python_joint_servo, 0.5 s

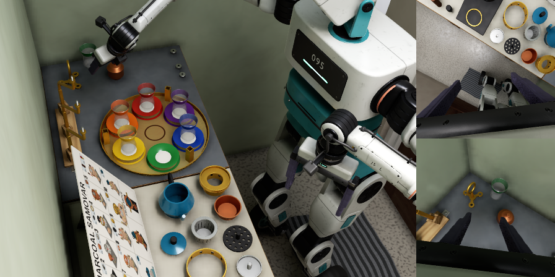R joints 91 63 -108 82 58 -79 104, 517 -578 126, 13 -55 -83, -97 -22 0, 73. L joints 105 66 -86 136 107 -98 98, 300 240 259, 0 0 -100, 43 -90 0, 128. Torso joints 387. Base. Camera 957 722 1352, -36 -53 -76, -86 51 5
right.servo_j([1.587, 1.105, -1.889, 1.437, 1.017, -1.377, 1.820])
right.gripper.move(0.073)
left.servo_j([1.840, 1.150, -1.504, 2.380, 1.874, -1.705, 1.702])
left.gripper.move(0.128)
torso.move(0.387)
base.move(0.000, 0.000, 0.000)

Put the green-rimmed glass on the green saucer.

right.servo_j([1.526, 1.051, -1.880, 0.994, 1.120, -1.246, 1.644])
left.servo_j([1.841, 1.150, -1.504, 2.380, 1.875, -1.706, 1.702])
